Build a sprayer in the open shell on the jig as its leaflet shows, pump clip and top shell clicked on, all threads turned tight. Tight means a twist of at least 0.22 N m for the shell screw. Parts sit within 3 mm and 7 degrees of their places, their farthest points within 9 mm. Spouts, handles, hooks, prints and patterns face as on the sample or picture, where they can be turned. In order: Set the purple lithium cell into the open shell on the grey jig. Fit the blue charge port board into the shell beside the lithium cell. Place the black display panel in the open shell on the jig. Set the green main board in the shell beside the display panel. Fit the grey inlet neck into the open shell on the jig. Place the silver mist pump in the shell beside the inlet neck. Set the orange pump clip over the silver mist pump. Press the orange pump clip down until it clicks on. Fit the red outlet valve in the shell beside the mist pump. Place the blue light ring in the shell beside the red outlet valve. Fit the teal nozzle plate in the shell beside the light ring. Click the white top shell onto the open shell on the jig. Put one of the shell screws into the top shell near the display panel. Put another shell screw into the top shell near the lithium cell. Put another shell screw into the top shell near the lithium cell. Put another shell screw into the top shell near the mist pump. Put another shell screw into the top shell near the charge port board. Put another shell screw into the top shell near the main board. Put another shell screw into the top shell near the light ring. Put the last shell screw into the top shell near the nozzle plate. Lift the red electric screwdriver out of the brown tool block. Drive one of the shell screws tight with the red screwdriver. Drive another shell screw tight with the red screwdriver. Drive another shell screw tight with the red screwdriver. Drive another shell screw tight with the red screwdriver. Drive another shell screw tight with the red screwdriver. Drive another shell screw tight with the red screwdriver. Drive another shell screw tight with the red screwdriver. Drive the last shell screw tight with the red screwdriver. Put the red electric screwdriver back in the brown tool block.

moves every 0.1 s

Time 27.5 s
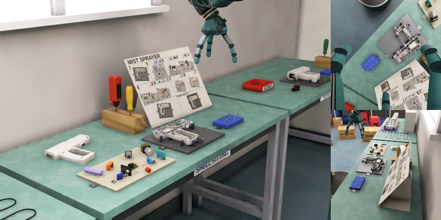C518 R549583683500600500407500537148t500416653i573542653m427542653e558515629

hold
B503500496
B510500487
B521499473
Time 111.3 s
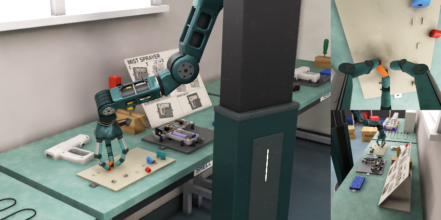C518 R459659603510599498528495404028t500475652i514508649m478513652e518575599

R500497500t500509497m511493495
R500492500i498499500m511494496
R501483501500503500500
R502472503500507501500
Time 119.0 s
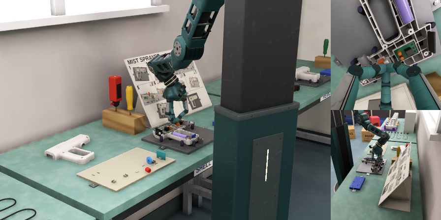C518 R513651694500600501401500514000t500492648i507504650m494504648e523567644

hold
hold
R499502498501500501500t500500501i496498497m503498499
R498494496502503502500t500495503i502501500m497502502
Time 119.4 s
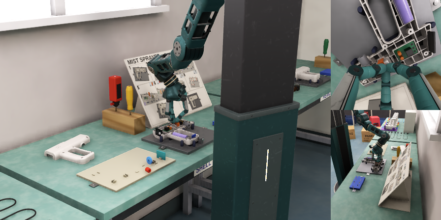C518 R513651694500600501401500514000t500492649i507504650m494504649e524568643

R497489489505519504500t500489503i509505502m490506503
R496487483509536507500t500488503i511506503m489507503
R496491475511545510500i509505502
R494495472510545512500
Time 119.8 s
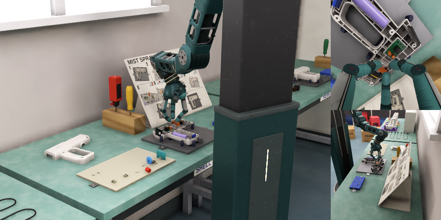C518 R511647688494599513415488552023t500480652i517510652m483510652e530574632

R493499469507546515500
R491502467503547516500
R489503461496549514500
R487503455489548511500
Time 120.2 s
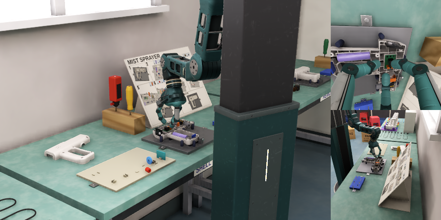C518 R507647674488596524469473591026t500479653i518511652m482510652e538579618

R485503448484543506500
R483504443482537501500
R481504441485529498500
R481505441489522497500
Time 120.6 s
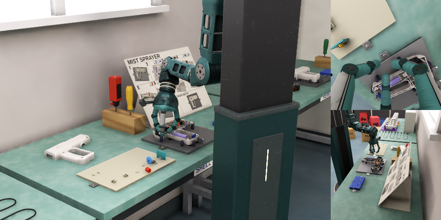C518 R501648651494600508522494597026t500479653i518511652m482511652e542580608

R482505440492515497500
R482505440494509497500
R482505439497505498500
R482505440499503499500
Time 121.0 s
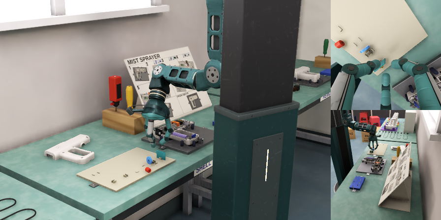C518 R495650626500600500537500593026t500479653i519511652m482511652e550579600

R484504443
R485504449
R488504459
R490503471
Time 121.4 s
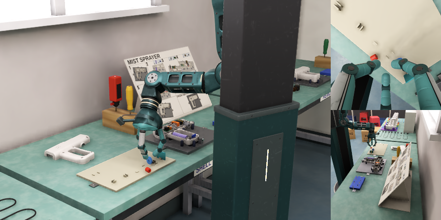C518 R489651605501600500538499592026t500478653i518511652m482511652e557579601

R494502485
R497501494
hold
hold
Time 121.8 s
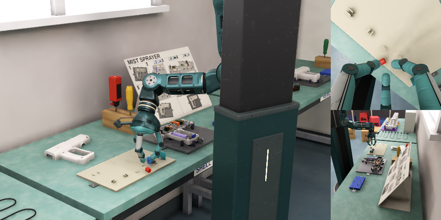C518 R488652600501600500538500592026t500479653i519511652m482511652e557579602

R501508501
R501516501500501501500
R500519501
R499518501
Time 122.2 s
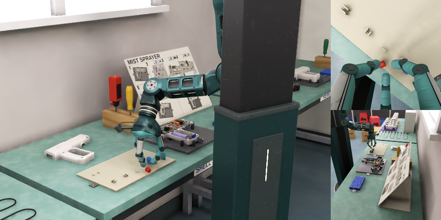C518 R488657601500600500539500592026t500479653i519511652m482511652e556579602

R499514500
R500510500
R500505500
hold
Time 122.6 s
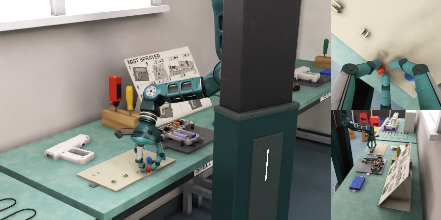C518 R488661601500600500539500592026t500479653i519511652m482511652e555579602

hold
hold
Rt500506500i496498500m504498500
hold
Rt500506500i496498500m504498500
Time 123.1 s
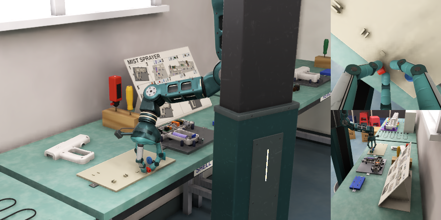C518 R488661601500600500539500592019t500483653i516509652m484509653e555579602

Rt500502500i496498500m504497500
Rt500503499i498499499m503498499
Rt500506497i494497497m507496496
Rt500509495i491495494m511494493
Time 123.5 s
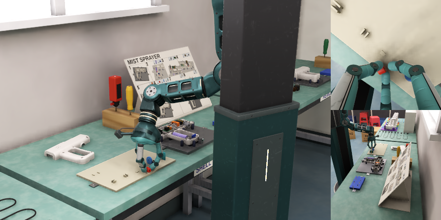C518 R488661601500600500539500592013t500485653i511506650m486508652e555579602

hold
R500497500t500509496i495497497m511494494
R500491500i498499500
R501481503500502500500
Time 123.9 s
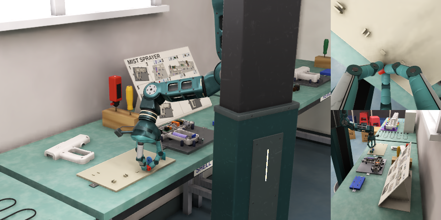C518 R488659601500600500539500592007t500485652i505503647m486508652e555579602

R503470508500505500500
R508468521500509499500
R514474539500513499500
R519483553500516500500
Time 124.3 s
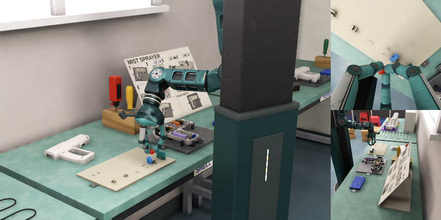C518 R492647612500600499552501586007t500485652i505503647m486508652e559578598

R521491560500519500500
R522497562501521499500
R522500562501522499500
R522501562501523499500
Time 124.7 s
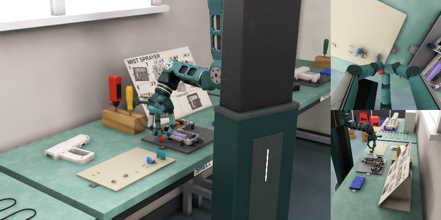C518 R500646637499600499574501567007t500485652i505503647m486508652e552579595

R522501562501524499500i499499499
R522500563501525499500
R522500563501525499500
R522500562501525499500
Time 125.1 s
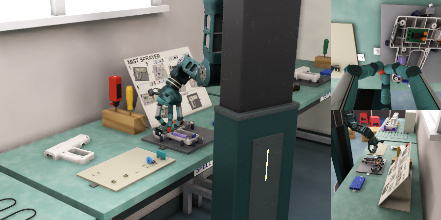C518 R509646662500600499593501537007t500485652i504502647m486508652e545580604

R522500562501524499500
R522500562501523499500
R522500562500522500500
R521501561500520500500
